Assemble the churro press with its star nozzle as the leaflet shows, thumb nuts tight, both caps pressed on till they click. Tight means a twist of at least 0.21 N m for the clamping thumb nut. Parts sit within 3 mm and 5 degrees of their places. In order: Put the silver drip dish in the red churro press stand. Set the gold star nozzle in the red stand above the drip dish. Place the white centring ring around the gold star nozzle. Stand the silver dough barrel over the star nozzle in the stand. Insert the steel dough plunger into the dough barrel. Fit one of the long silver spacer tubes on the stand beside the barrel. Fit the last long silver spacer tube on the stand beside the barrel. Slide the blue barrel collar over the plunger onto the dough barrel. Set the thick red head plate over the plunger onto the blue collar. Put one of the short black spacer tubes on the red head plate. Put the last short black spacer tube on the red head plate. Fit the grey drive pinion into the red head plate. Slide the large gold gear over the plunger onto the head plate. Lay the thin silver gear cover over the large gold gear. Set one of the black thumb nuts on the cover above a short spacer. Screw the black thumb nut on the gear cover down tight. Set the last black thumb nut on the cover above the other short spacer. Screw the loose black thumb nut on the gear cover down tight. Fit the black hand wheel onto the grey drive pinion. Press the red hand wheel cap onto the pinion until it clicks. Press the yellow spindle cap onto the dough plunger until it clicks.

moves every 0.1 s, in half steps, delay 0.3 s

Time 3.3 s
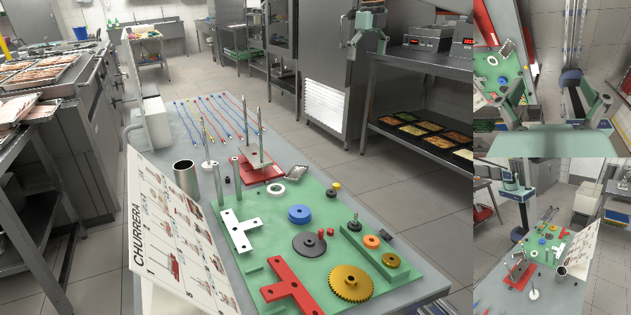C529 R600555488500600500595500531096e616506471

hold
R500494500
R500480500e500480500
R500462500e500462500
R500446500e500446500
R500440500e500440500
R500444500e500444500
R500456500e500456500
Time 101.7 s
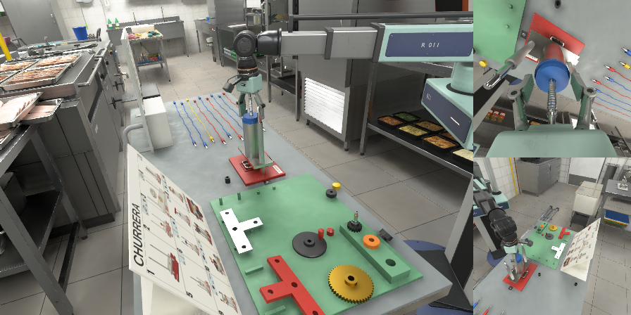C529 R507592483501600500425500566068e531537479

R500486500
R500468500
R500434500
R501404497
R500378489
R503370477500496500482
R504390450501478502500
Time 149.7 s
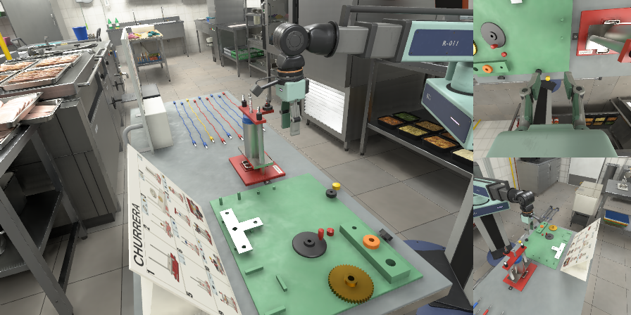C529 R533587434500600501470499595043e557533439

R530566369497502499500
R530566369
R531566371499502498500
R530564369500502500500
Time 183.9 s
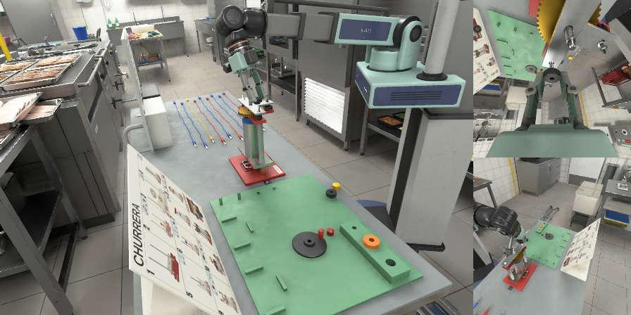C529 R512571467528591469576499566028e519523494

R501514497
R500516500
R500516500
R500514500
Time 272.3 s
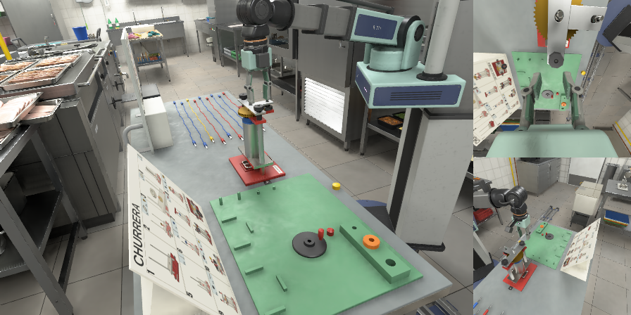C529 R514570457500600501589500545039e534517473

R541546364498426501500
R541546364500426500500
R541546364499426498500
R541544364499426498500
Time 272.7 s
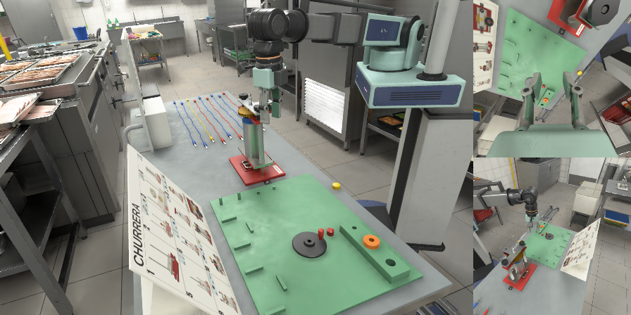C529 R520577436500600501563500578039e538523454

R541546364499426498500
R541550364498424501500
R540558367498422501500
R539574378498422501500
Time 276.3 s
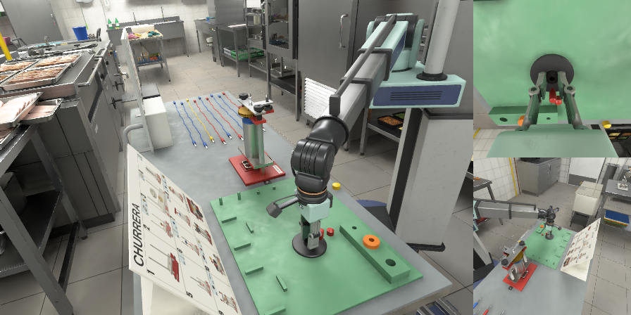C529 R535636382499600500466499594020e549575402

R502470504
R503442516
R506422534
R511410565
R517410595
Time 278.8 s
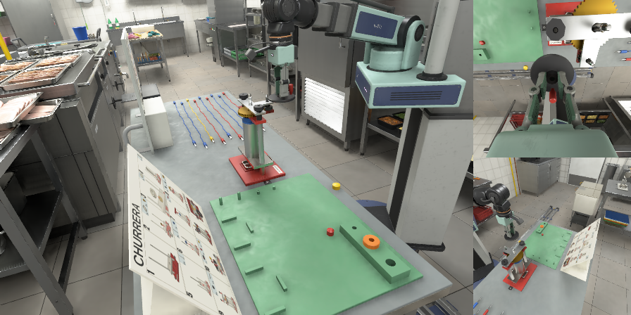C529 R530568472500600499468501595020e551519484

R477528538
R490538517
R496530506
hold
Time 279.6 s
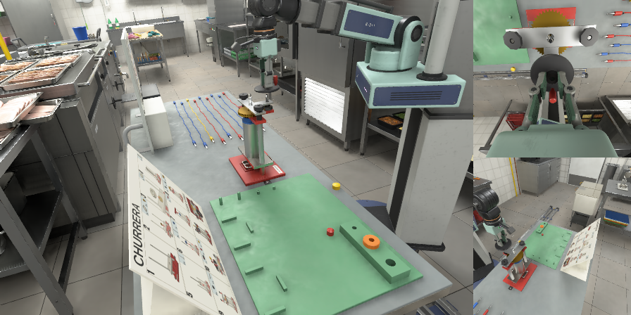C529 R521567487500600500468500595020e543516498

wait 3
R500502500
R500506500
R500510500500502500500
R500512500
R500514500
R500514500
R502516499
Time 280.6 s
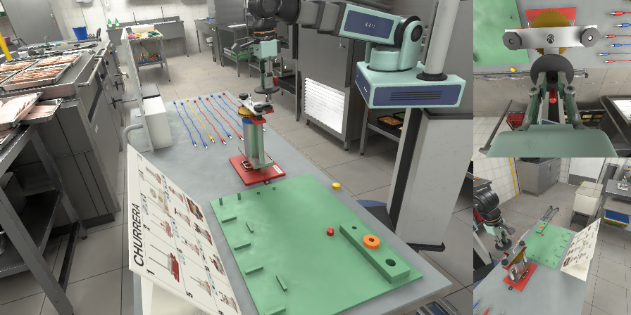C529 R521568487500600500468500595020e543517498

R502516499
R500516500
R500514500
R500514500
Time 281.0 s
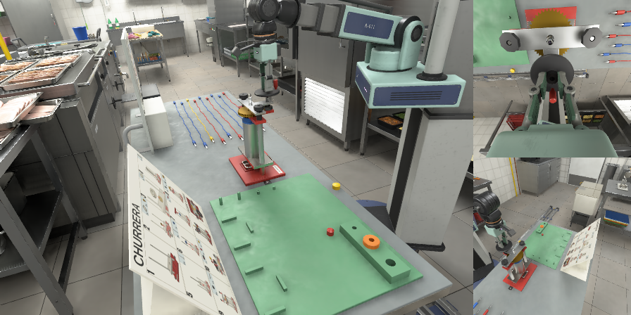C529 R521570487500600500469500595020e543519498

R500514500
R500516500
R500516500
R500516500
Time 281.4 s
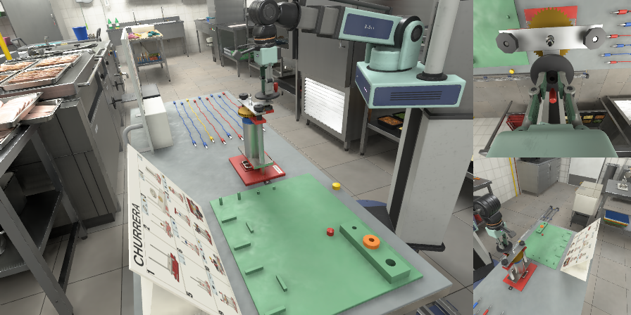C529 R521572487500600500469500595020e543521498

R500514500
R500512500
R500512500
hold
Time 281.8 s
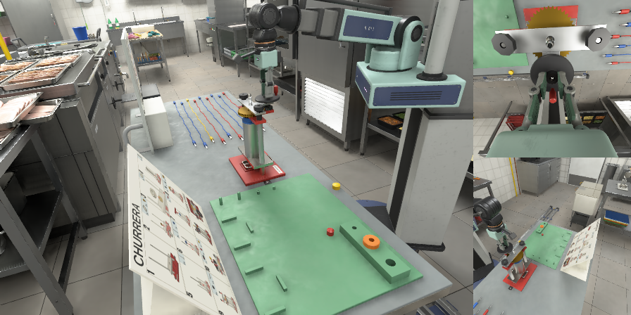C529 R521575487500600500469500595020e543523498

hold
R500502500
hold
hold
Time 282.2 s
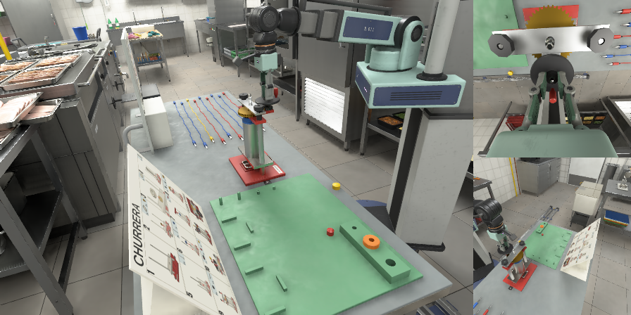C529 R521577487500600500469500595020e544525498

R500502500500500500512
hold
hold
hold
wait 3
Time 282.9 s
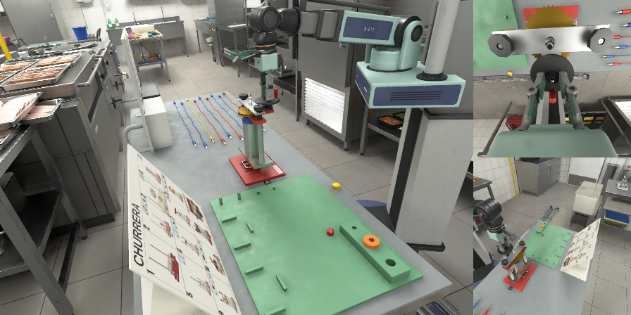C529 R521577487500600500469500595033e544525498

hold
R500486500
R500468500
R500440496
R503422488500500500504
R511426465
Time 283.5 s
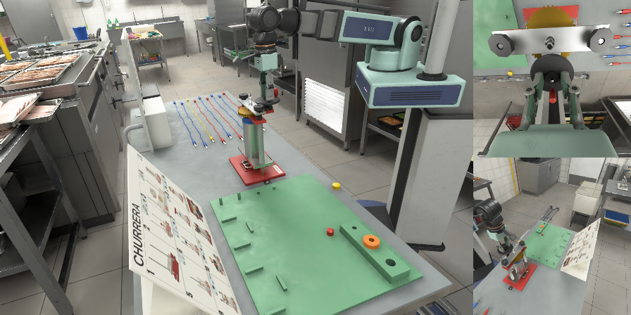C529 R521576487500600500469500595032e544525498

R519450439
R529498411
R534540393
R537570384
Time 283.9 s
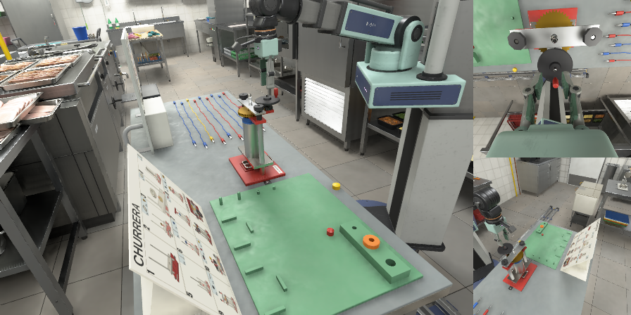C529 R522565485500600500469500595036e544516496

R537584379
R539588378
R539590378499498498500
R539590378
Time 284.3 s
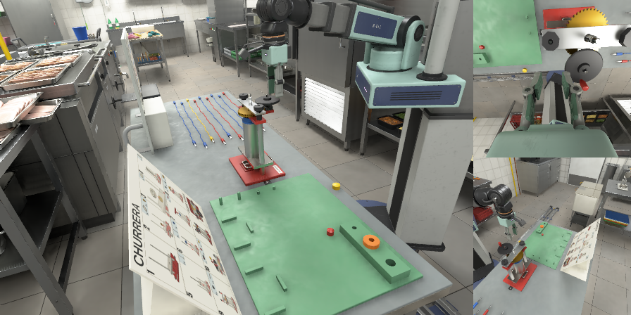C529 R527571468500600500469500595036e547518483

R539590378
R539588378
R539588378
R537588379
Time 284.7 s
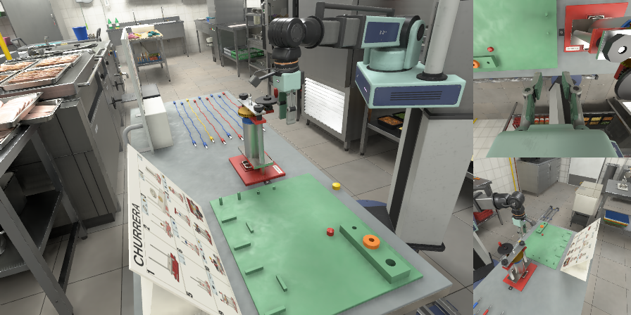C529 R533585449500600501468500595036e551530467

R538590381
R539590380
R539590380500498500500
R539590378
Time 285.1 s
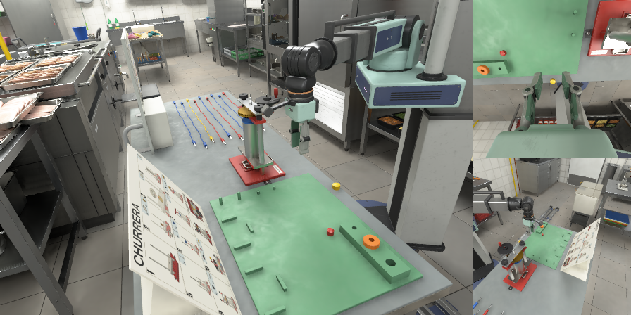C529 R539599429500600501468500595036e555541449

R537588379
R535584384
R534578393
R527562416
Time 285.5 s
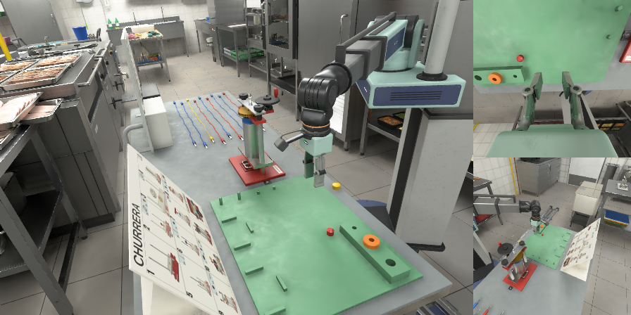C529 R545614410500600501467499595036e559554432

R520546441
R512526467
hold
hold
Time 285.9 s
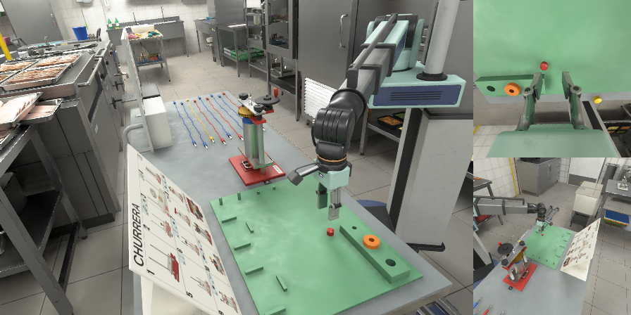C529 R550626394500600501467499595036e563565415

hold
hold
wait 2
R500508500
R500520500498498501500
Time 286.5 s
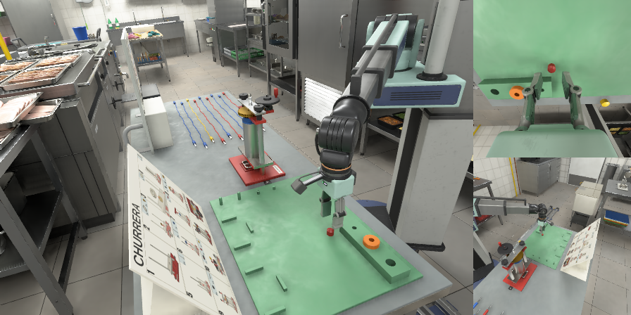C529 R551628391500600501467500595036e564568411

R499538498
R499548498
R499548498
R500542500
hold
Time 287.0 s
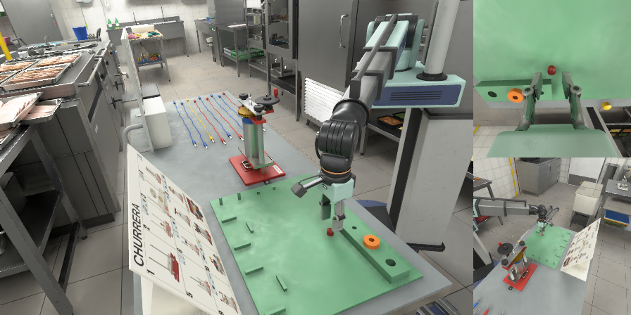C529 R551632391500600500467500594036e564570412

R500512500
hold
R500502500500500500464
hold
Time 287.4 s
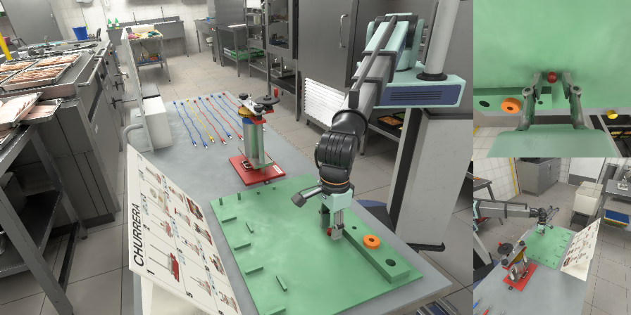C529 R551638391500600500467500594036e564576412

hold
hold
hold
hold
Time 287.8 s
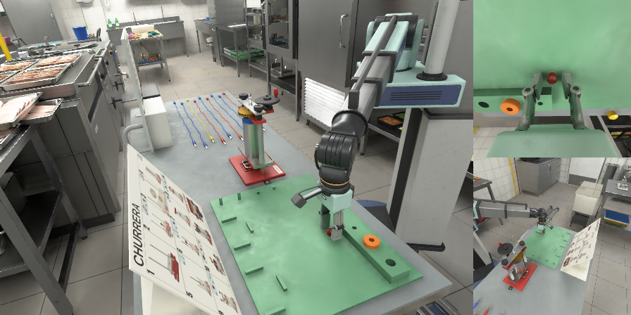C529 R551638391500600500467500594030e564576412

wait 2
R500486500
R499470503
R497442512
R491420530
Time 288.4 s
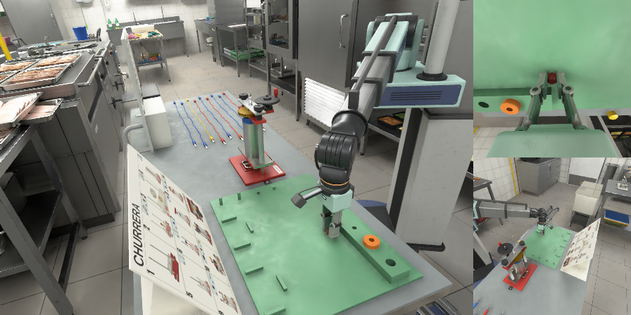C529 R551638391500600500467500594016e564576412

R482408558
R473408588
R467412608
R464416618
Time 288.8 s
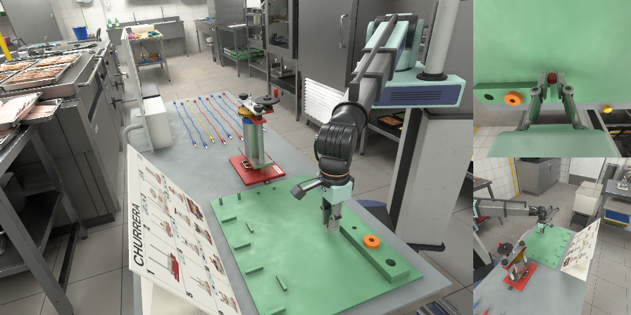C529 R550631392500600500467500594016e563570413

R463416621
R461416622
R463418621
R463418621500502500500
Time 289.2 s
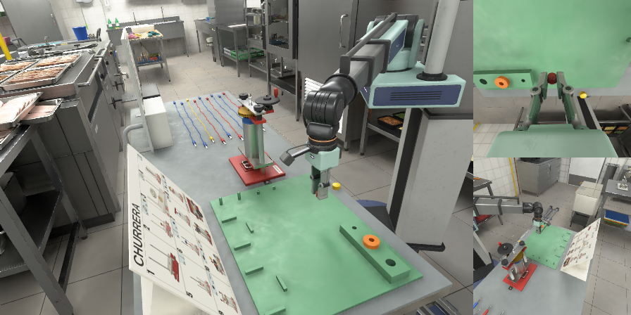C529 R546616407500600499467501594016e560558428

R463418621
R461418622
R461416622
R461418622
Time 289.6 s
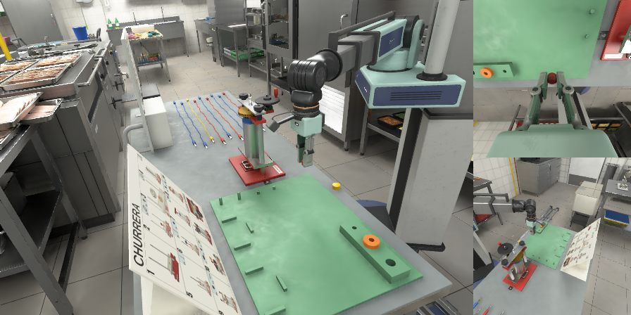C529 R540603426500600499467501594016e556546446

R463418621503500501500
R463418621
R462416619503502501500
R463416621
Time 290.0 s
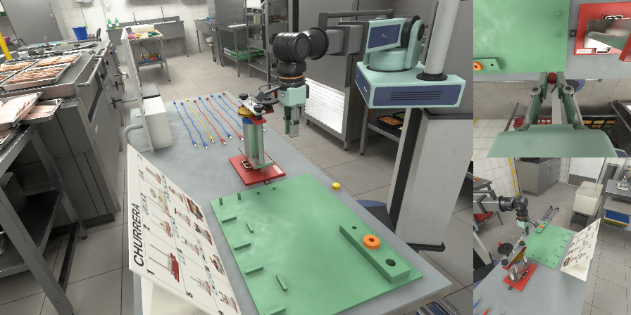C529 R534590446500600499467501594016e552535463

R463418621
R462420619
R465434609
R470452592
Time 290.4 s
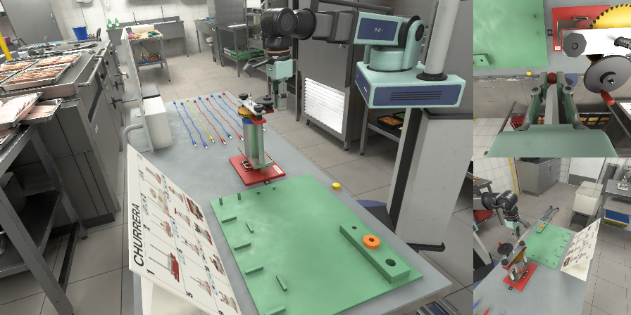C529 R528576465500600499468501595016e548524479

R481482563
R489506535
R495516513
hold
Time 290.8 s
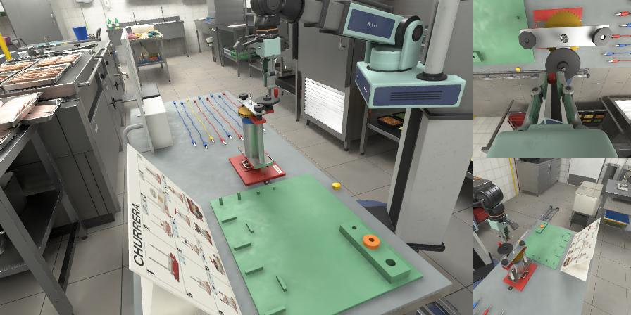C529 R522565483500600499468501595016e544515494

R500504500
hold
hold
R500500500
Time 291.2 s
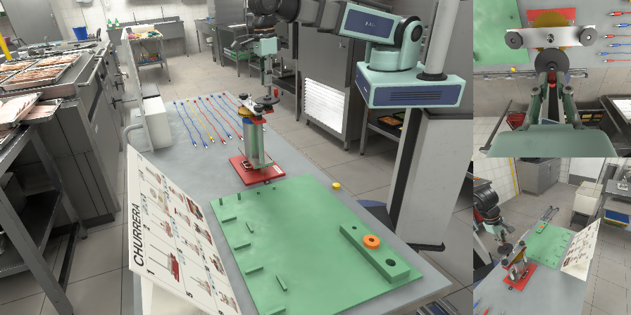C529 R521566487500600500468500595016e543515498

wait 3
R500502500
R500504500
R500508500
R500510500
R500512500
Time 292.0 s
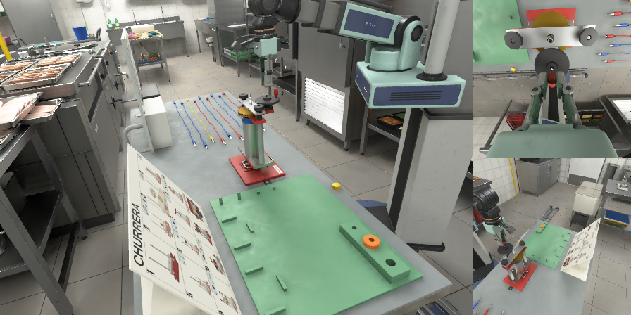C529 R521566487500600500468500595016e543515498

R500514500
R500516500
R499516498
R501516497
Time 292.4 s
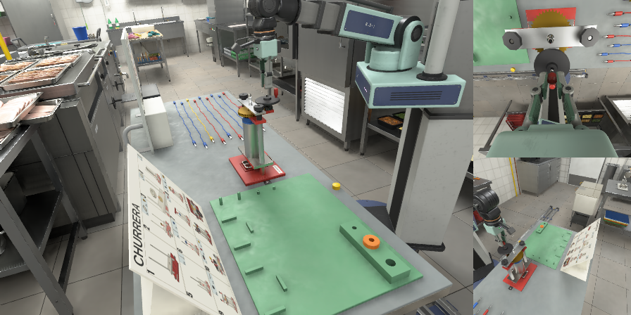C529 R521567487500600500468500595016e543517498

R502516499
R500516500
R500516500
R500516500
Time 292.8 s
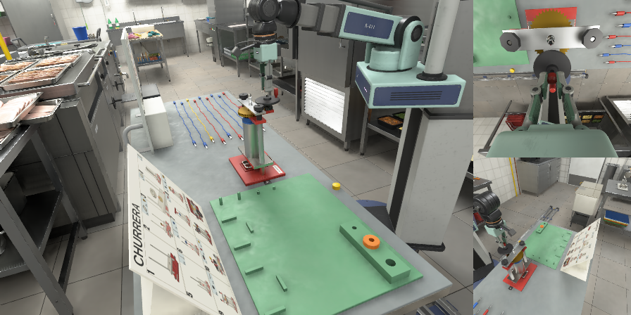C529 R521570487500600500468500595016e543519497

R500516500
R500516500
R500514500
R500514500
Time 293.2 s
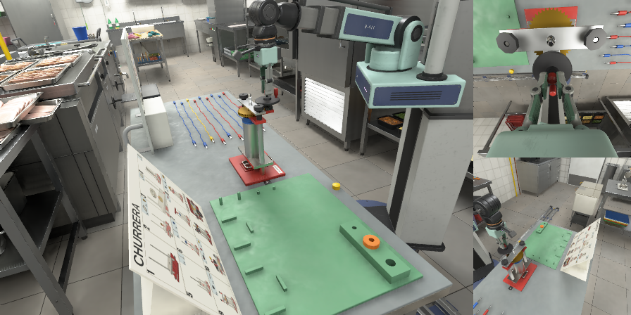C529 R521573487500600500468500595016e543521497

R500514500
R500516500
R500518500
R499500498
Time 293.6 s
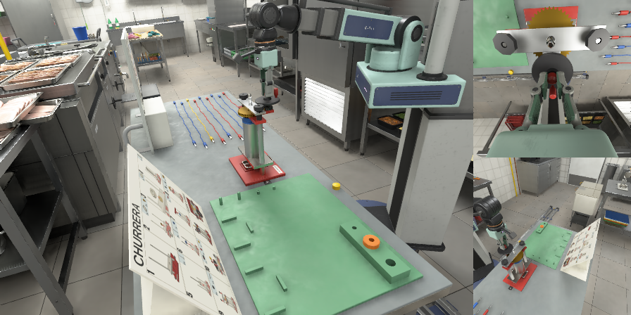C529 R521574487500600500468500595016e544523498

hold
hold
R502500499
hold
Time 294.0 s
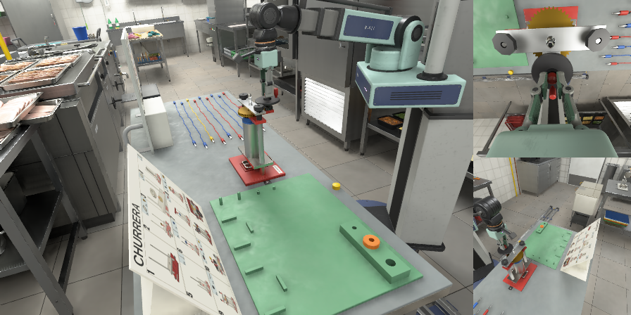C529 R521575487500600500468500595016e543523498

hold
R502498499
R502496499
hold
R500496500
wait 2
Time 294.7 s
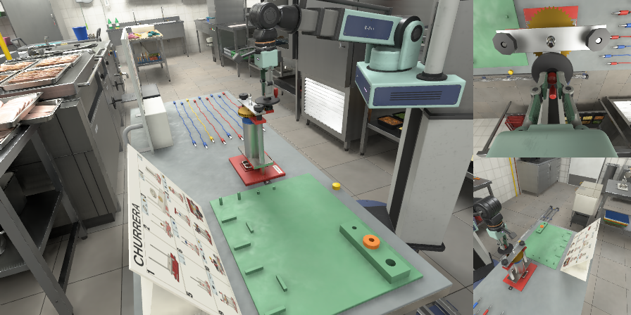C529 R521574487500600500468500595016e544523497

hold
R500498500
R500500500500500500512
hold
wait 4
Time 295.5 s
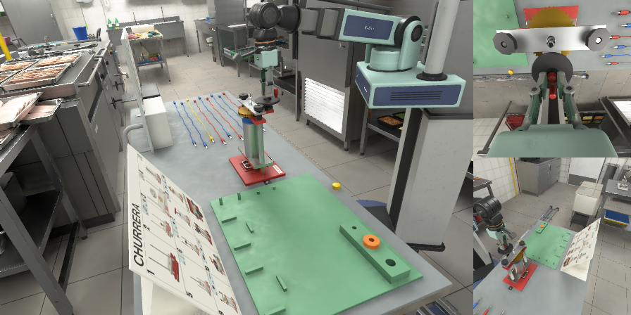C529 R521574487500600500468500595026e544523497

R500488500
R502472499
R504442498
R507422495500500500514
R519422483
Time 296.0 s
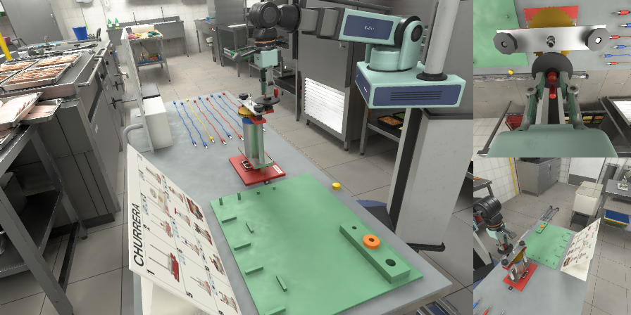C529 R521574487500600500468500595028e544522497

R534440468
R555488450
R568534436
R576574430
